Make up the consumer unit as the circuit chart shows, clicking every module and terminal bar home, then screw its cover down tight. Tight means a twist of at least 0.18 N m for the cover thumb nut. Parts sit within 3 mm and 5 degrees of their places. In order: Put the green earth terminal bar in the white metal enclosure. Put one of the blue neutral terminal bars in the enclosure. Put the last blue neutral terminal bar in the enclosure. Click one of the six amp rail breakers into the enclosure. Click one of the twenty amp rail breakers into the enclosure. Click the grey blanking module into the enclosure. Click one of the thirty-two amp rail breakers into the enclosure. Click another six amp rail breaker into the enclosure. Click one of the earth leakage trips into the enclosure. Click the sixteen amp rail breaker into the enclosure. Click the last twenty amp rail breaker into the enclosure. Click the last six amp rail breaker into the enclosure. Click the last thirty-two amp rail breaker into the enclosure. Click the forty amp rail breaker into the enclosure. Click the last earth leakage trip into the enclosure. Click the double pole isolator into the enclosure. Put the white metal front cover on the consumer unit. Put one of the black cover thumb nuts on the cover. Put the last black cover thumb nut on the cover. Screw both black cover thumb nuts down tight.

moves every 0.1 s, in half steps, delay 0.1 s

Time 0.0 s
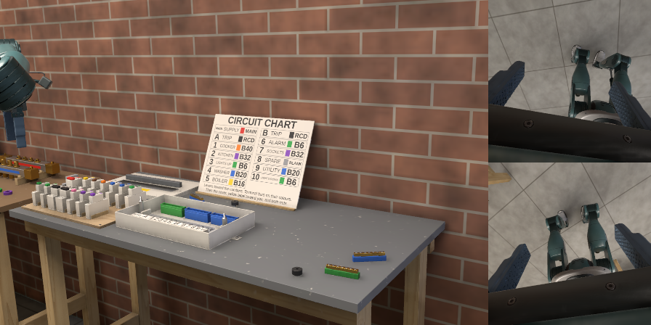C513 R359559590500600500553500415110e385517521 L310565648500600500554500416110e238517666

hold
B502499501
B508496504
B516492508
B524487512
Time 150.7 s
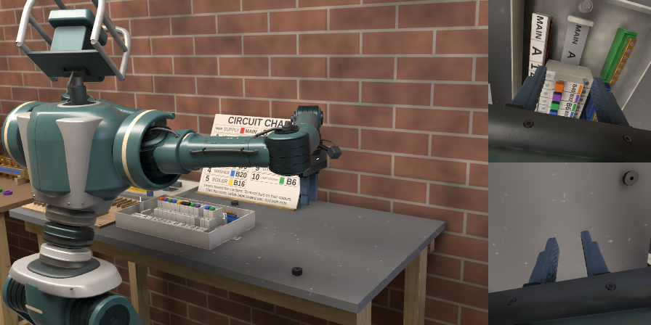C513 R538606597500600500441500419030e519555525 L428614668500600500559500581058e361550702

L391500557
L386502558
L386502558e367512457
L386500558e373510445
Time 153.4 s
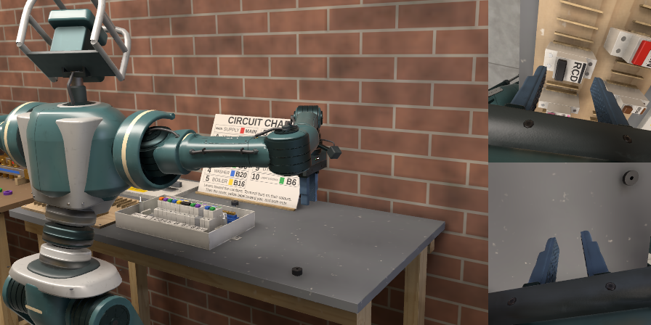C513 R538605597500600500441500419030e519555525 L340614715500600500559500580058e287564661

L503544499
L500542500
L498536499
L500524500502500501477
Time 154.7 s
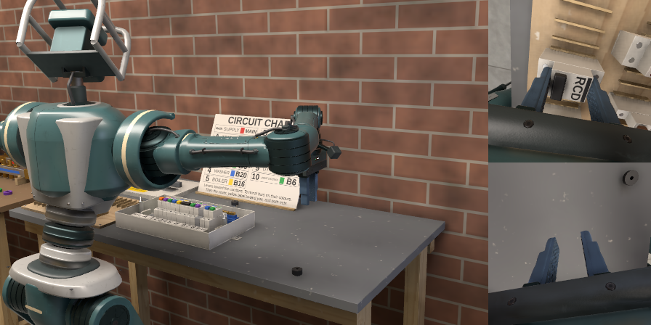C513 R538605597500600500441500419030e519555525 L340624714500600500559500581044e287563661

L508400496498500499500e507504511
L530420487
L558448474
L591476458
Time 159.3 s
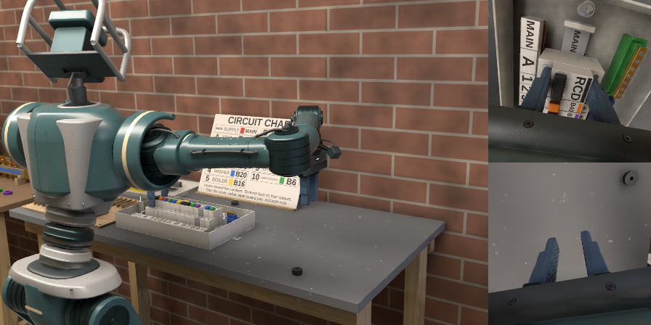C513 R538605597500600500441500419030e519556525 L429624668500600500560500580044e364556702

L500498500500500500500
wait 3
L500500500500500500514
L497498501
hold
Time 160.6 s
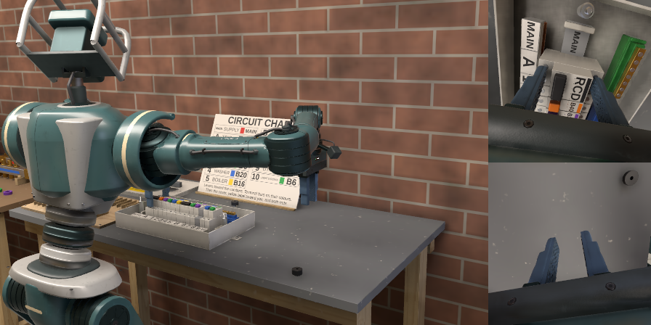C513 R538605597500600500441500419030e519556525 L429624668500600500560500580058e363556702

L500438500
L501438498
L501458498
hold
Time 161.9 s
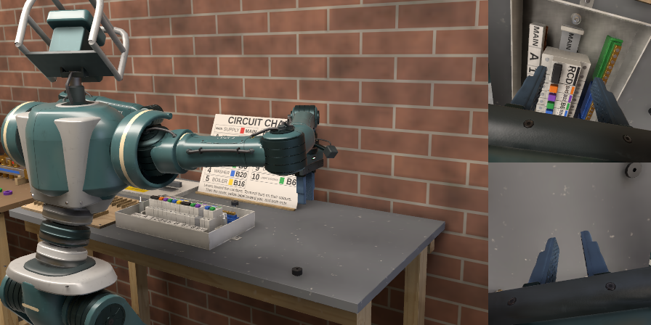C513 R535606601500600500441500419030e517556528 L427610672499600501560500580058e361549705

B514532498
B515534498
B515534497
B514532497
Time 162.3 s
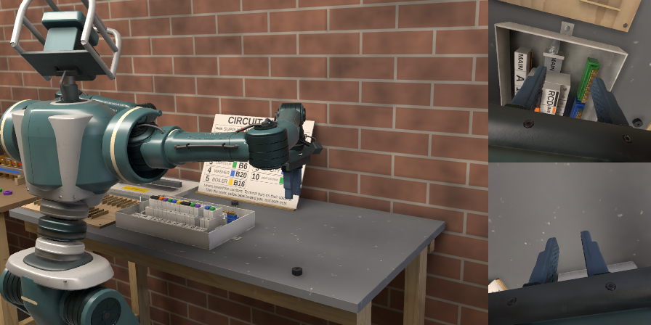C513 R528605613500600500441500419030e510556540 L420610685500600501560500580058e354549717

B513529498
B511524499
B508518499
B505511499
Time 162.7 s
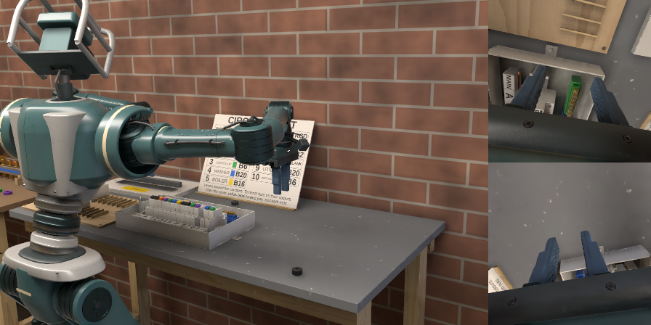C513 R521605623500600500440500420030e502556551 L414610696500600500561500579058e348549730

hold
hold
hold
hold
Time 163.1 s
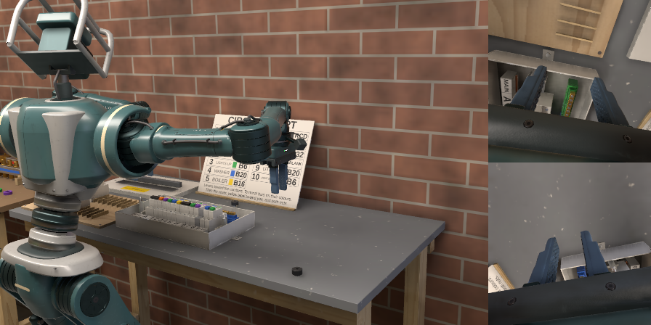C513 R520605625500600500440500420030e501556554 L413610698500600501561500579058e347549732

hold
L470502519
L440504538
L412504556
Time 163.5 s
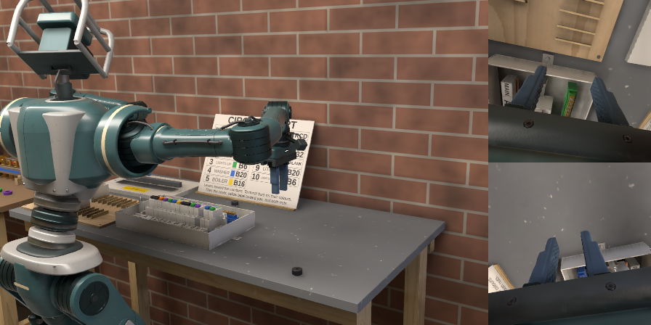C513 R521606625500600500440500420030e501556553 L409611700499600501561500579058e344550733

L399504564
L391506570500498500500
L391506570
L389506569e376512450
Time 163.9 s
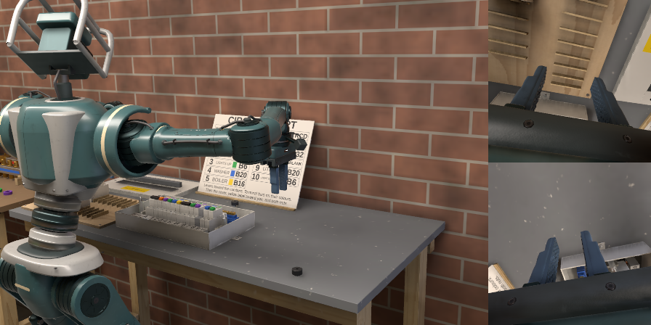C513 R520605625500600500440500420030e501556553 L391611712500600500560499580058e318553730

L391506568499498502500
L391506568
L391506568
L396504565
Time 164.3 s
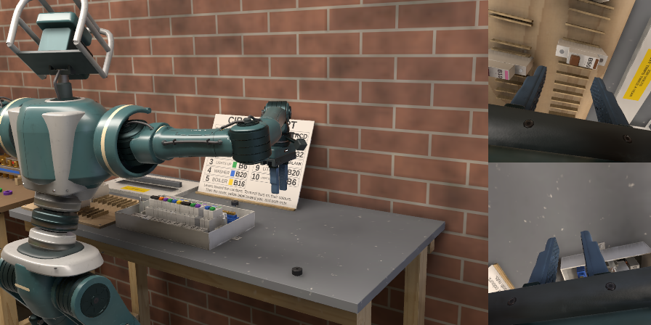C513 R520605625500600500440500420030e501556553 L365613728500600500560500580058e293557718

L404504562
L423504549
L443504535
L470502519
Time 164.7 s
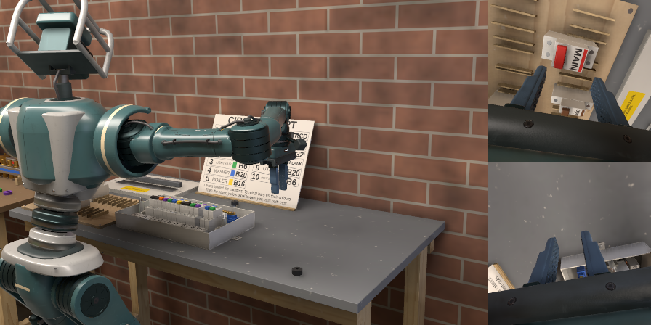C513 R520605625500600500440500420030e501556553 L348614739500600500560500580058e280560707

L492500506
hold
hold
hold
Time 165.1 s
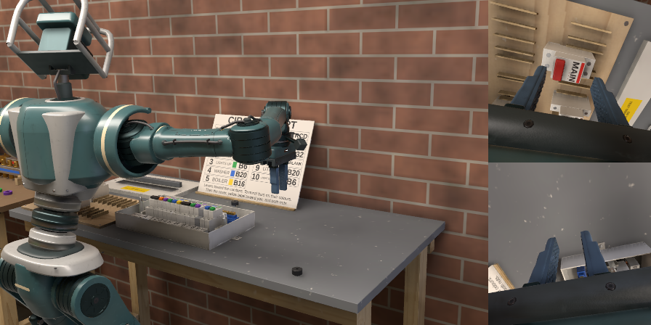C513 R520605625500600500440500420030e501556553 L345614742500600500560500580058e279560705

L499516497
L498532495
L497542497
L498542499
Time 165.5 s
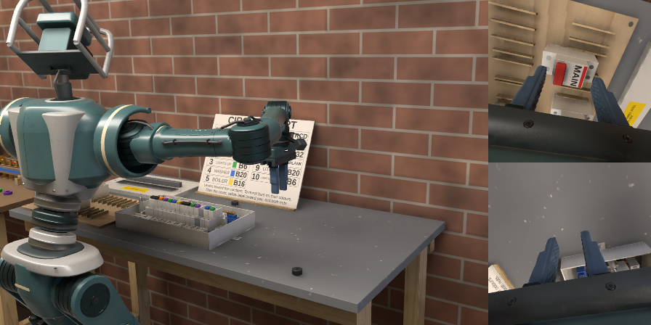C513 R520605625500600500440500420030e501556553 L344618741500600500560500580058e279561705

L500534500
L500524500500500500477
L500512500
hold
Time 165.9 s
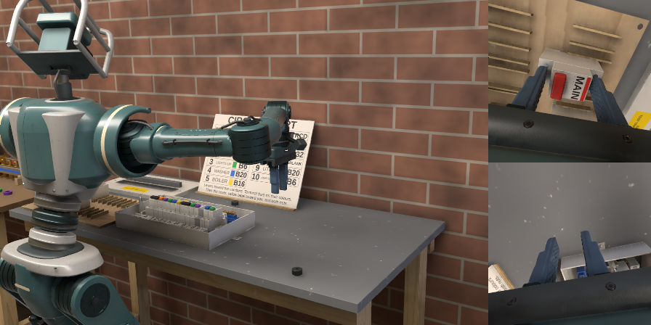C513 R520605625500600500440500420030e501556553 L344625741500600500560500580052e279561705

L500500500
hold
hold
L500494500
L500464500
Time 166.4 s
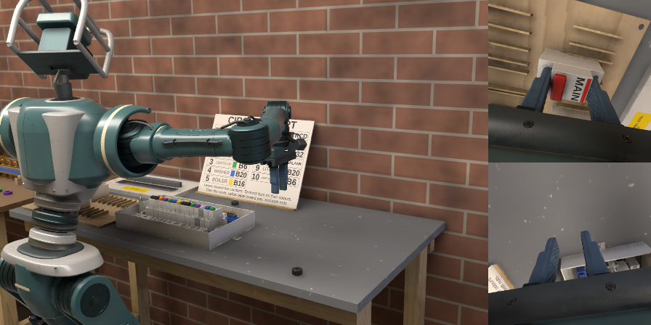C513 R520605625500600500440500420030e501556553 L344625741500600500560500580045e279561705

L502428501
L503404499
L506402496
L521420484
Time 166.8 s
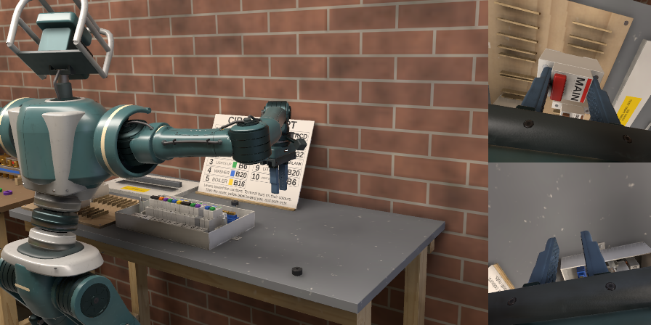C513 R520605625500600500440500420030e501556553 L345610741500600500560500580044e278560704

L542444466
L569472444
L590490426e546478544
L599498416e564468554
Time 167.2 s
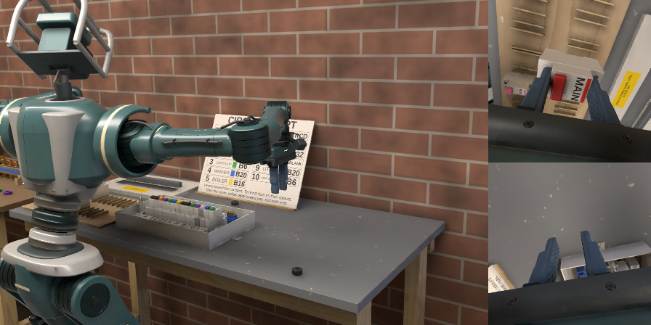C513 R520605625500600500440500420030e501556553 L355600732499600501560500580044e283558709

L602498415499498497500e575470558
L602498415e591470560
L603500413e607468559
L603500411e623466554
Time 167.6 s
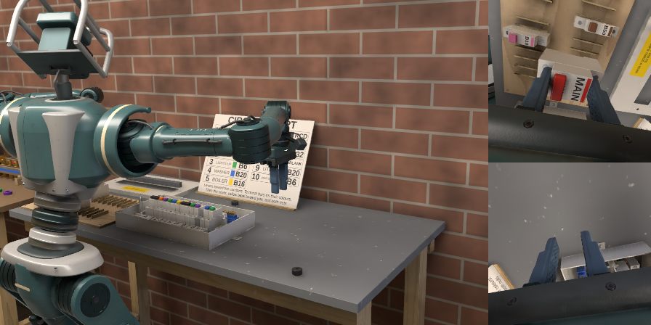C513 R520605625500600500440500420030e501555553 L373599716500600500559500581044e298552721

L603500411e637470544
L603500413e644468530
L603500413
L602500415
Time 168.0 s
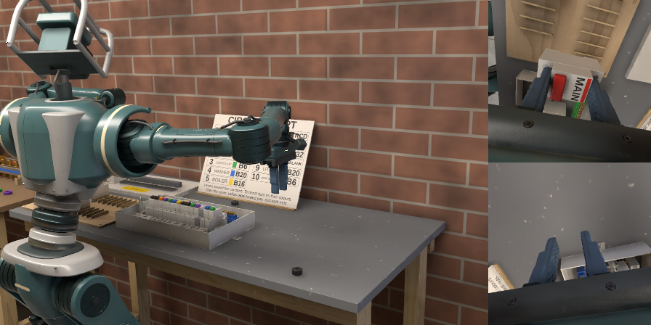C513 R520605625500600500440500420030e501556553 L396600696499600500559500581044e327545731

L599500416
L588508425
L572518441
L551546458e572514481
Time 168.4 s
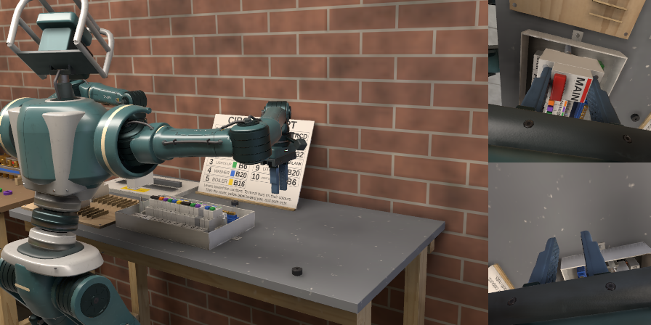C513 R521606625500600500440500420030e501556553 L415601679499600500559500581044e356541729

L533572473e551528488
L515576488
L505564498
L500536500
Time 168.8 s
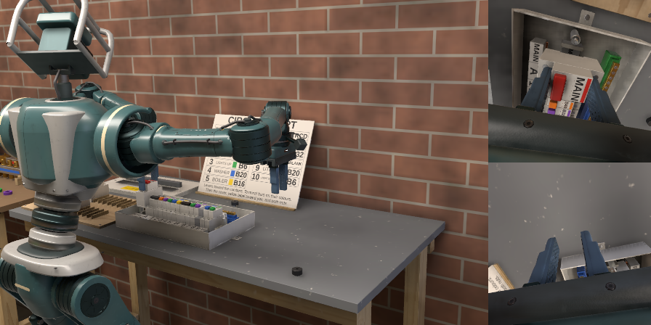C513 R520605625500600500440500420030e501556553 L421615674500600500559500581044e368546726

hold
hold
hold
L502500501
L503504499499500502500
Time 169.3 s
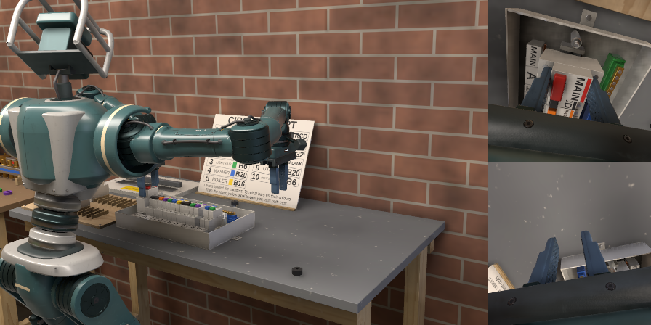C513 R520605625500600500440500420030e501556553 L421618674500600500559500581044e369549727

L501510498
L500516500
L500522500
L500524500
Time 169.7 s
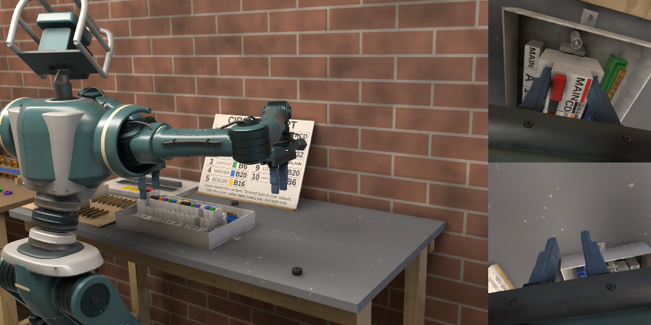C513 R520605625500600500440500420030e501556553 L421620674499600499559501581044e369550727

L500522500
L500520500
L500522500
L500530500
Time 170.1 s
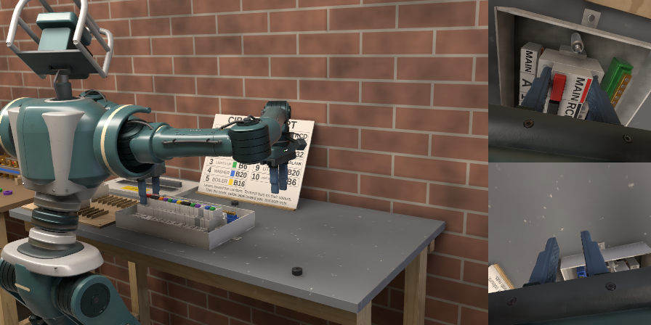C513 R520605625500600500440500420030e501555553 L421624674499600500559501581044e370553727

L499534502500500500500
L499538502
hold
L499534502
L499516502
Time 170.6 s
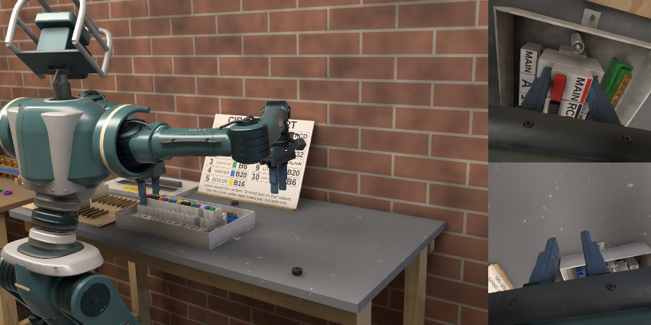C513 R520605624500600500440500420030e501555553 L421624674500600500559500581044e370553726

L499500502
L499496502
hold
hold
